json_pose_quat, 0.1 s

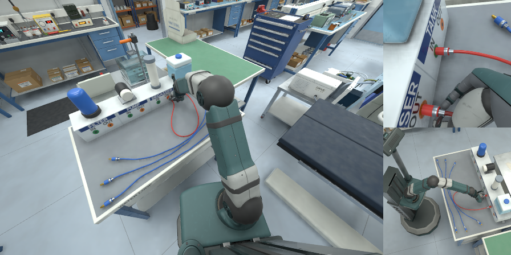R 721 221 52, 37 71 -60, 34 -70 -63, 7, tips 15 31 124, 15 63 125, 6 44 70. Base. Camera 15 165 632, 61 -7 -79, -11 -99 0
{"arm": {"position": [0.721, 0.221, 0.052], "rotation": [0.376, -0.890, -0.085, -0.245], "gripper": 0.007, "thumb": [0.015, 0.031, 0.124], "index": [0.015, 0.063, 0.125], "middle": [0.006, 0.044, 0.070]}, "base": [0.000, 0.000, 0.000]}

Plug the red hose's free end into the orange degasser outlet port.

{"arm": {"position": [0.717, 0.207, 0.067], "rotation": [0.369, -0.892, -0.096, -0.244], "gripper": 0.019, "thumb": [0.015, 0.024, 0.124], "index": [0.014, 0.071, 0.125], "middle": [0.006, 0.044, 0.072]}}
